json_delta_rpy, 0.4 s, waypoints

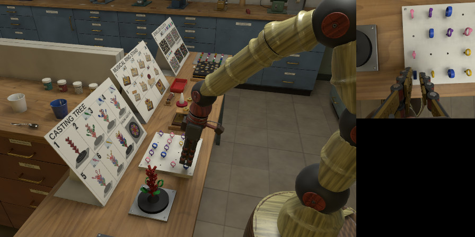R 428 -173 912, 18 0 -98, -1 -100 -1, 16. Base. Camera 281 589 1594, 19 -81 -55, -97 -23 0

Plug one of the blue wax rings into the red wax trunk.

{"arm": {"position": {"x": -0.5, "y": 1.5, "z": -16.9}, "rotation": {"roll": -0.3, "pitch": 0.7, "yaw": 0.0}}}
